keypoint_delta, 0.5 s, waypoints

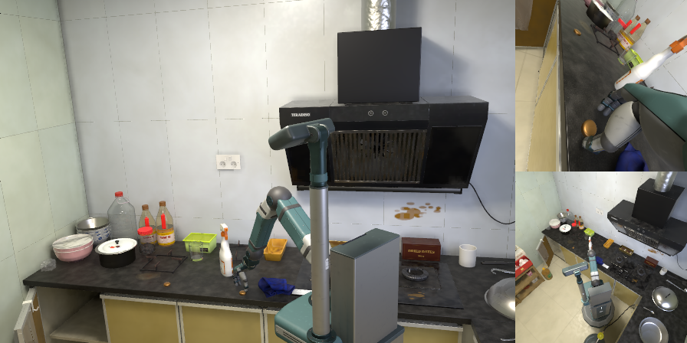R -125 1001 1871, 0 100 0, -54 1 84, 57, tips 15 11 124, 21 83 125, 4 83 125. Base. Camera 1041, -1 23 97, 100 5 0

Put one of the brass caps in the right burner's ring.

R501527500500501499496499507t500500500i500500500m500500500 B500500500
